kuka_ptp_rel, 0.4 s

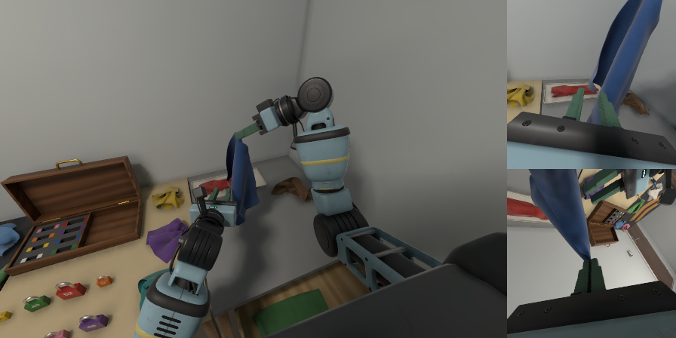R joints 59 7 -2 99 56 -103 173, 546 -132 1221, 43 72 -54, -74 63 24, 3. L joints 24 -6 -39 107 -22 -50 23, 512 -58 1056, 91 -35 -20, -36 -93 -1, 27. Torso joints 519. Base. Head -17 37. Camera 91 -26 1457, 76 -24 -60, -30 -96 0

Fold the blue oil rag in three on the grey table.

R: PTP_REL {A1 0.20, A2 -0.02, A3 -0.02, A4 0.09, A5 0.00, A6 -0.07, A7 0.11}
R: GRIP(3.2)
L: PTP_REL {A1 3.63, A2 0.23, A3 -0.72, A4 -4.72, A5 0.02, A6 1.45, A7 3.08}
